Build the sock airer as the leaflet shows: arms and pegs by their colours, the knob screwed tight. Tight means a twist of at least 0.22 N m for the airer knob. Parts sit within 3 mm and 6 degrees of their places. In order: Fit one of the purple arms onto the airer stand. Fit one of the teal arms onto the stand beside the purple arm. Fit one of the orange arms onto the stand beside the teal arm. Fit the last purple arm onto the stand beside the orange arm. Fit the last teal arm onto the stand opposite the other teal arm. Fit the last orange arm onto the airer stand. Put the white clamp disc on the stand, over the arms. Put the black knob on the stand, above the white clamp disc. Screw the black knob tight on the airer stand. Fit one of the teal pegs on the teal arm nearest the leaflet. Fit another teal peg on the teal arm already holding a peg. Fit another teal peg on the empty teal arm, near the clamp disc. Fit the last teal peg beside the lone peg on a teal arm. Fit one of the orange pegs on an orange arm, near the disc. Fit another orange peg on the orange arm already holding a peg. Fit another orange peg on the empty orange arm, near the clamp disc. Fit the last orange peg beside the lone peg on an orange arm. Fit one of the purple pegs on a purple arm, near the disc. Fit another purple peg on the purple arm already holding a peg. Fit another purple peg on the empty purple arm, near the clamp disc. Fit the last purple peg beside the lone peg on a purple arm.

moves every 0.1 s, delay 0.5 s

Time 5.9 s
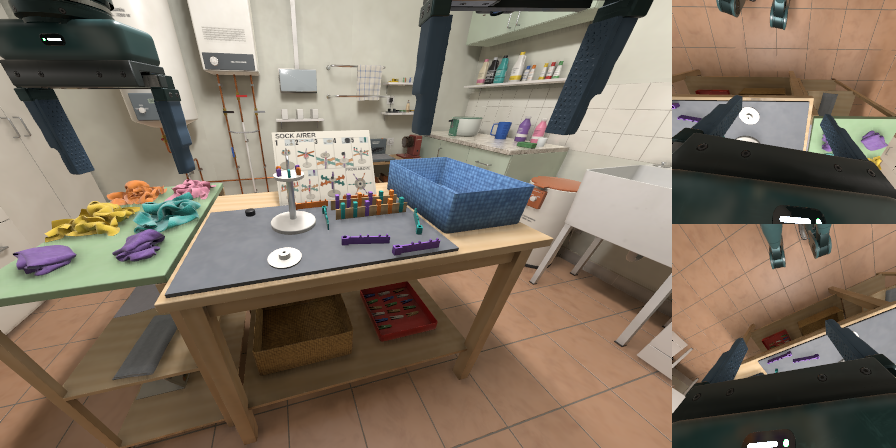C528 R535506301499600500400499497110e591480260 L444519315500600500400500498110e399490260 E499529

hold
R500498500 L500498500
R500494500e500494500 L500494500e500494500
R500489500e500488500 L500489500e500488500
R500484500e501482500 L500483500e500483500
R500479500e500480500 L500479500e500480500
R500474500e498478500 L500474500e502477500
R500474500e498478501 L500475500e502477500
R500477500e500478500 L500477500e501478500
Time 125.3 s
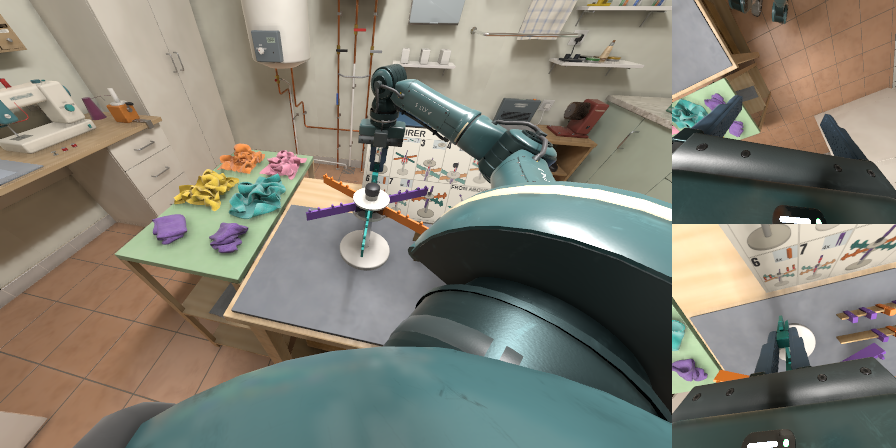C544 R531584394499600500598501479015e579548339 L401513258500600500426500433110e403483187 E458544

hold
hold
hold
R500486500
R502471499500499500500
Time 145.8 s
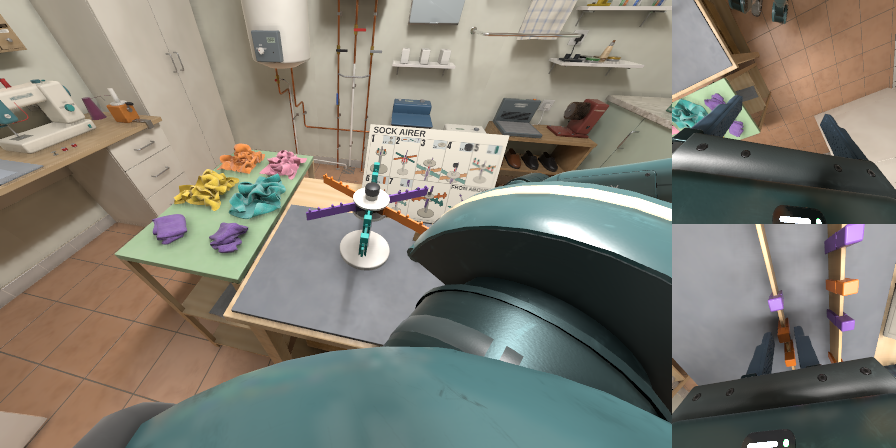C544 R597622341500600500520500598029e615520285 L401512258500600500426499433110e403483187 E458544

hold
R500500500
hold
hold
hold
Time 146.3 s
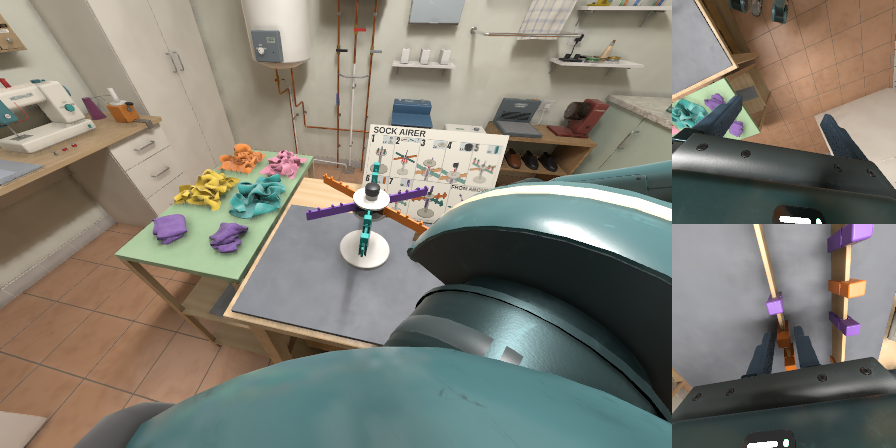C544 R597623341500600501520499598027e615521286 L401512258500600500426500433110e403483187 E458544

hold
hold
R500485500
R499469500e501492482
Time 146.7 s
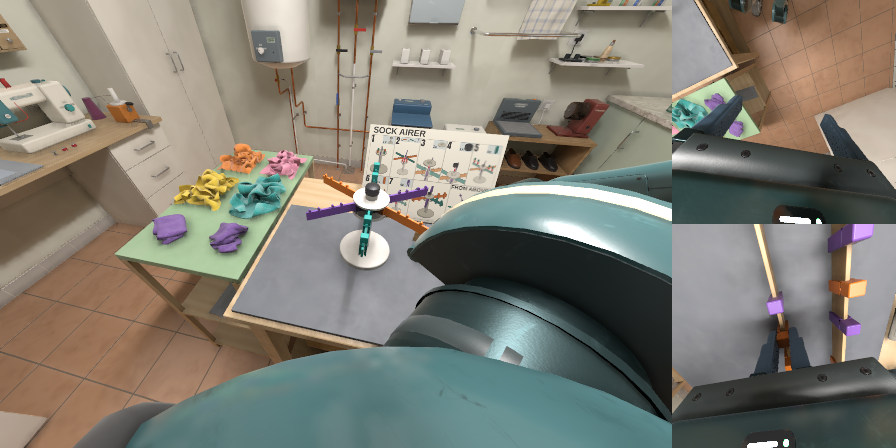C544 R597623341500600501520499598015e615521286 L401512258500600500426500433110e403483187 E458544

R496452502500501500500e500488478
R490443504500502500500e498487481
R473447510500505500500
R456458517499508500500
R446464521499509500500
R444465521500510500500
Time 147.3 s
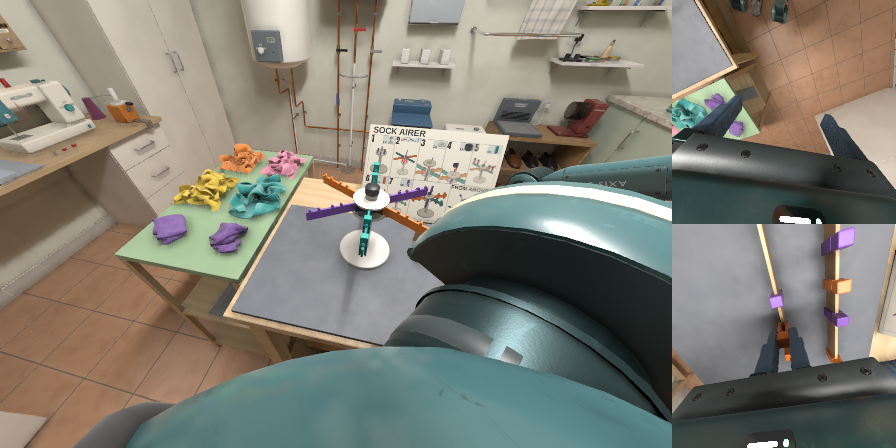C544 R596611342500600501521499598015e615518280 L401513258500600500426499433110e403483187 E458544

R444465520500510501500
R445465520500510501500
R444464521500510501500e487520550
R446466521500510500500
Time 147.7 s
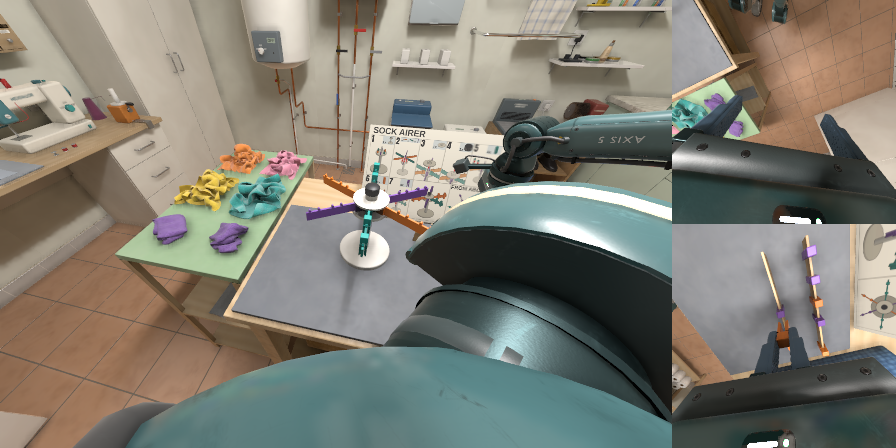C544 R581591348501600500530500595015e613514284 L401513258500600500426499433110e403483187 E458544

R450470519500509500500
R455475517500508500500
R462481514500507501500
R472489511500505501500e469538536
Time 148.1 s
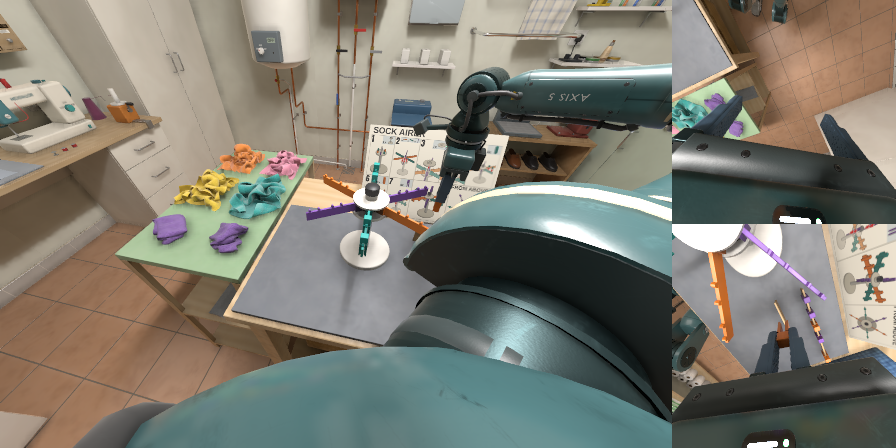C544 R557576356500600500544500590015e609518302 L401513258500600500426499433110e403483187 E458544

R480495508500503500500e478517522 Le500498499
R483496506500502499500e484502514 Le501499500
R484496506501502500500e486498512
R483495507501502500500e486497511 Le500500500
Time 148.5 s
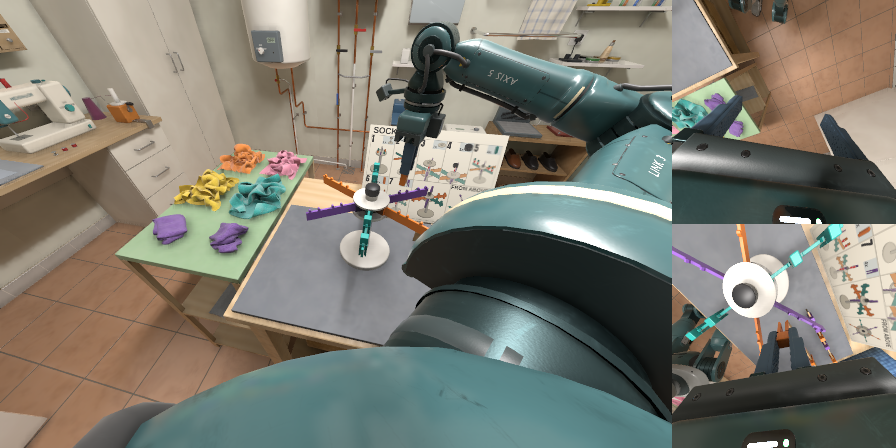C544 R538564363500600500554500584015e597536325 L401513258500600500426499433110e403483187 E458544

R483496506500502500500e486496511 Le500501500
R484496506500503500500e485498510
R483497506501503500500e485498509
R467500512501505500500e471497517 Le500500500
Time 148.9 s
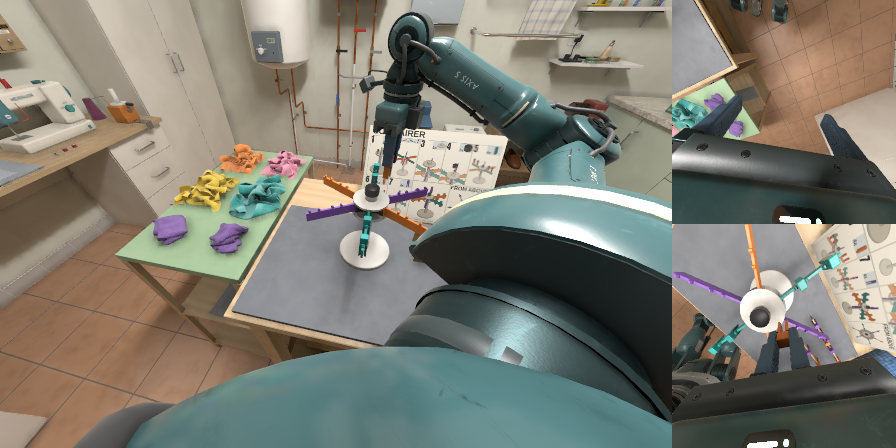C544 R530563366500600500558500582015e589540332 L401513258500600500426499433110e403484186 E458544

R450504519500507501500e457494522
R457518516500506500500e467498516
R477532508501504500500
R494528502
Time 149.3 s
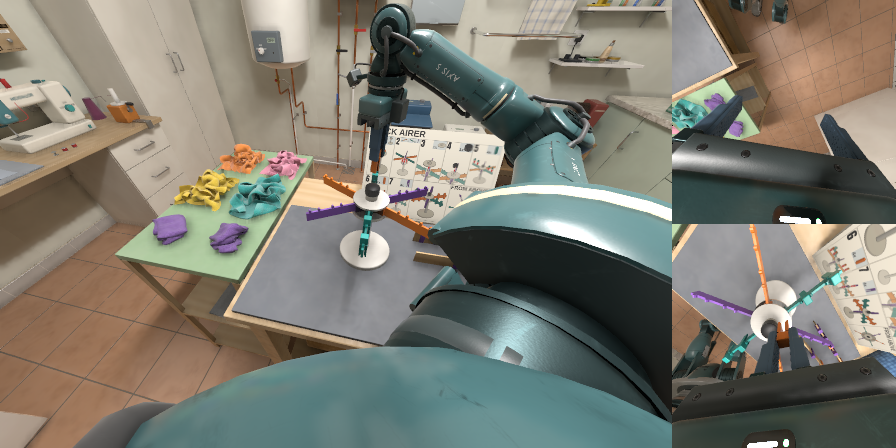C544 R522561369500600500561500579015e583539337 L401513258500600500426499433110e403484186 E458544

R500514500500500501500
R500504500
hold
R500500500
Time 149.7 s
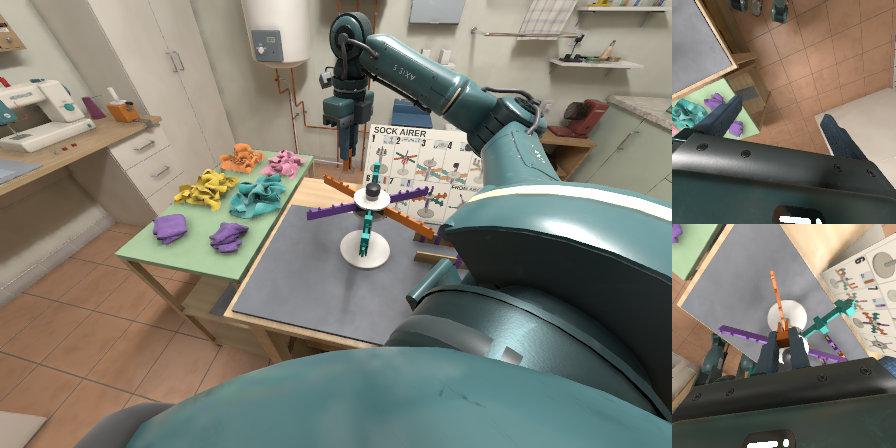C544 R508568374501600500567499574015e571538343 L401513258500600500426500433110e404483187 E458544

hold
hold
hold
R501504499
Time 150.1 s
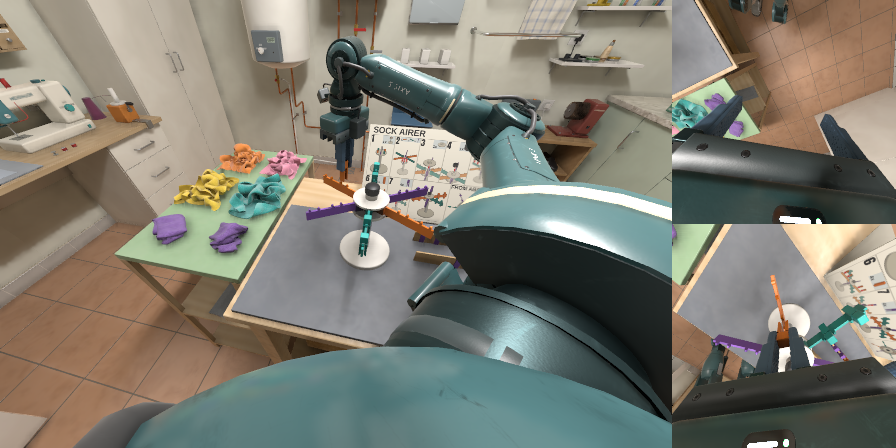C544 R507571374500600500567500574015e572539343 L401512258500600500426499433110e403483187 E458544

R501510498
R501517499
R500523499
R500524500
R500522500
R500513500
hold
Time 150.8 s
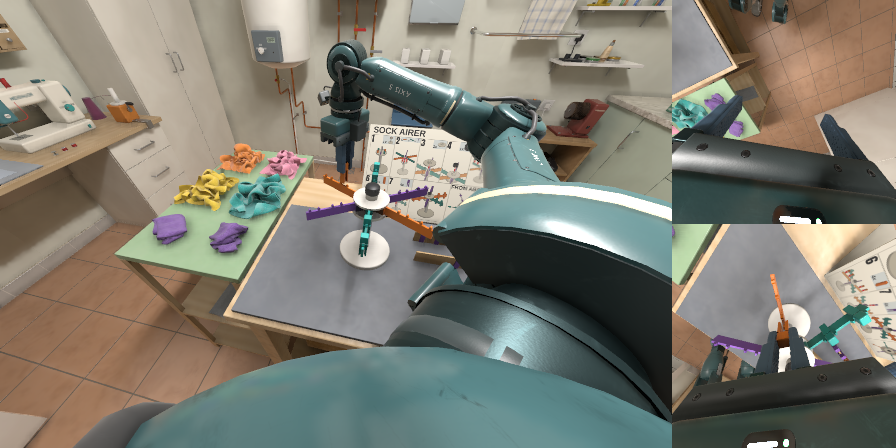C544 R507574374500600500567500574015e573540342 L401512258500600500426500433110e403483187 E458544

R500500500
hold
R500500500499500500511
hold
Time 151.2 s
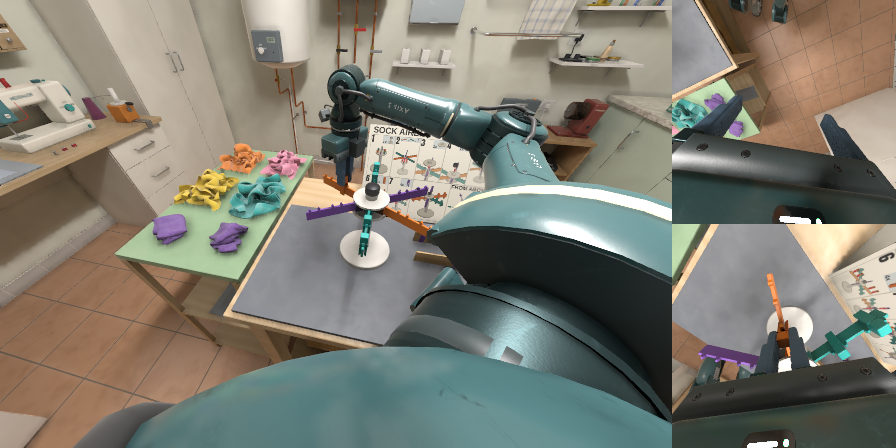C544 R508584374500600500567500574015e574542342 L401512258500600500426500433110e403483187 E458544

hold
hold
hold
hold
R500485500
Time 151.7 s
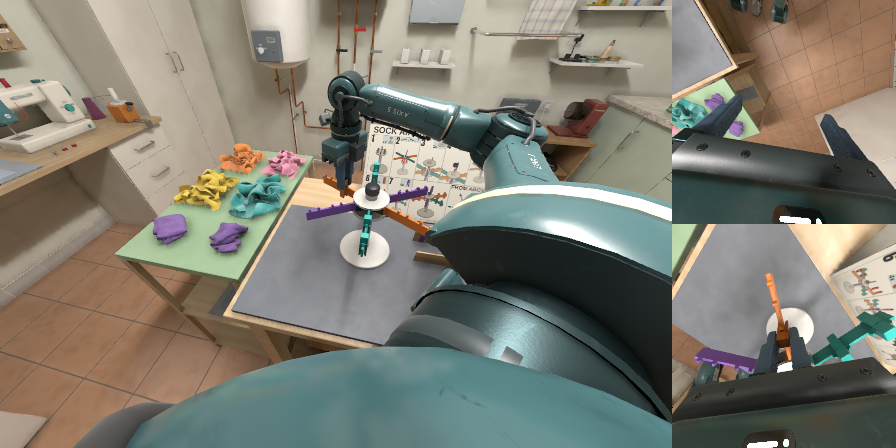C544 R508584374500600499567500574025e574542342 L401512258500600500426500433110e403483187 E458544

R502470499
R513461496501498500500
R527463491500496500500
R546476485500494500500
R559493480500492500500
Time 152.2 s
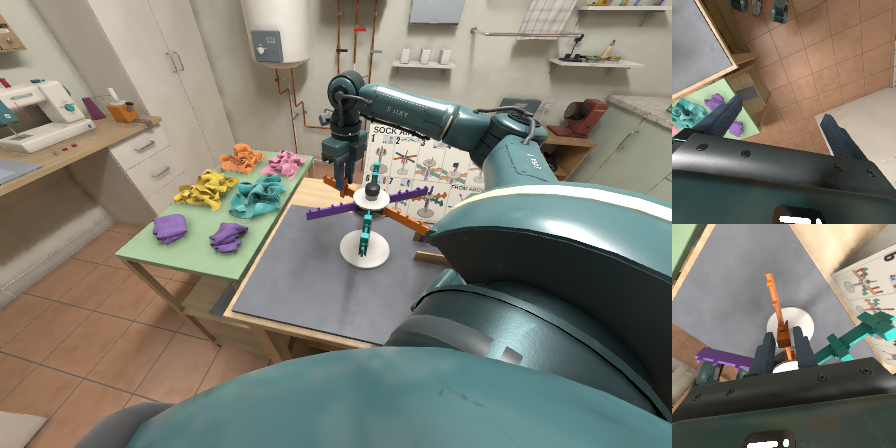C544 R508580374500600499567501574026e574542342 L401512258500600500426499433110e403483187 E458544

R565506477500491500500
R564514477499491500500
R562523478499491499500
R559529480499491499500e540496445
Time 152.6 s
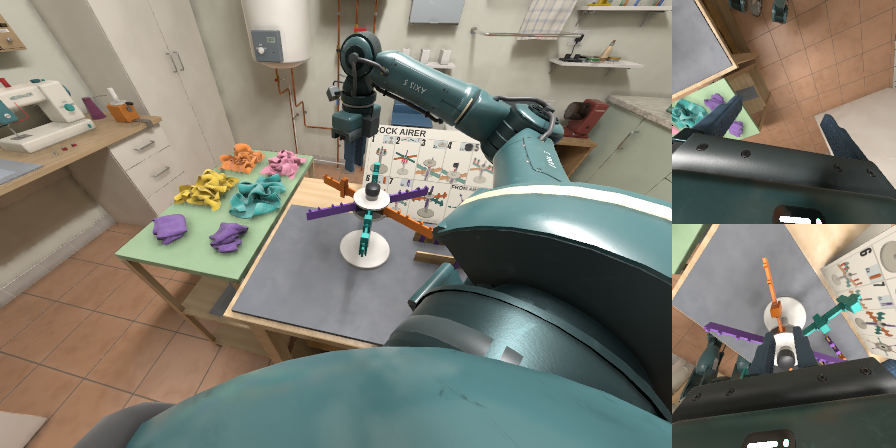C544 R518568370500600500563500577026e581539338 L401512258500600500426500433110e404483187 E458544

R557533480499491500500e534497442
R556535480500491500500e527498443
R556535480500491500500
R555534481500491500500
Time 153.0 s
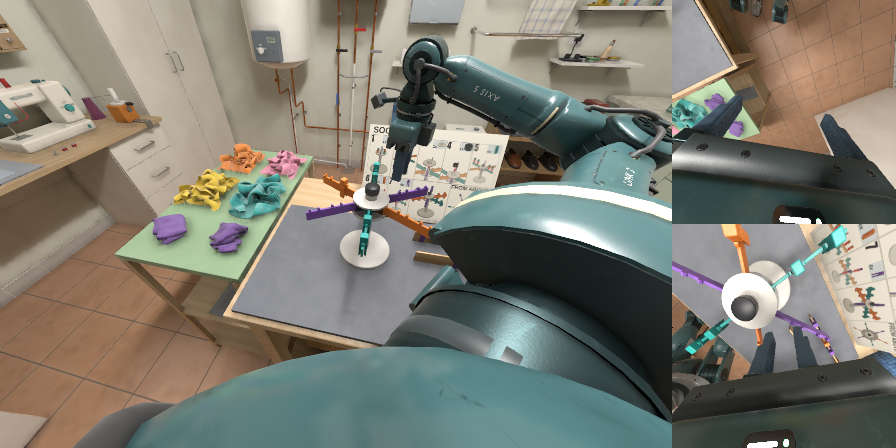C544 R545573361500600500553500585026e604537317 L401512258500600500426500433110e403483187 E458544

R556536481500491499500
R555535481500491500500e506500458
R556535481500491500500e504505461
R554534482500491500500e502506468
